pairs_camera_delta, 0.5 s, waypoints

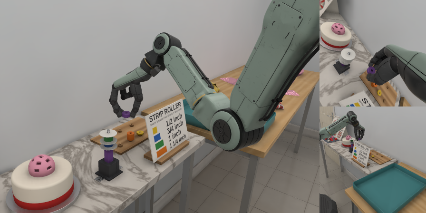R -114 18 953, -5 93 38, -97 -13 18, 23, tips 20 34 149, 31 76 150, 8 77 150, -14 52 68. Base. Camera 552, 5 -93 -36

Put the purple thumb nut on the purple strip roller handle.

position x=-35 y=+21 z=-75 rotation rx=+0.4 ry=-18.5 rz=-7.5 grip=-15 thumb thumb_x=+0 thumb_y=+9 thumb_z=-2 index index_x=-1 index_y=-5 index_z=-1 middle middle_x=+0 middle_y=-5 middle_z=-2 ring ring_x=+0 ring_y=-1 ring_z=+1 | base forward=+0 left=+0 turn_left=+0.0
